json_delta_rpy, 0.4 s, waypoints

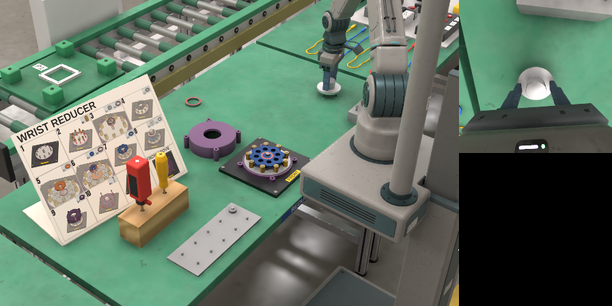R 431 -326 43, 0 1 -100, -23 97 1, 58. Base. Camera -561 1339 1152, 53 -61 -59, -76 -65 0

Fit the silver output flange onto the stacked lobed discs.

{"arm": {"position": {"x": -0.3, "y": -0.1, "z": -2.2}}}
